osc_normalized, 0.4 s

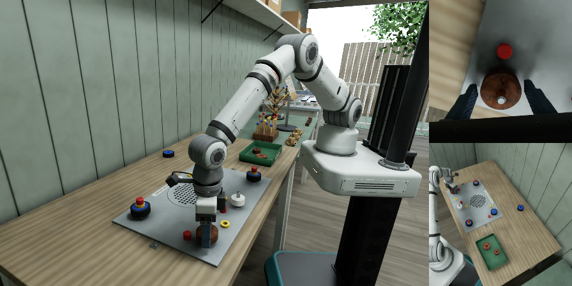R 555 421 30, 0 -1 -100, 0 -100 1, 70. Base. Camera 525 928 448, 3 -95 -32, -100 -3 2

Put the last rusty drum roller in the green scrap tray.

[0.001, 0.001, 0.002, 0.000, 0.000, 0.000, 0.21, 0.000, 0.000, 0.000]
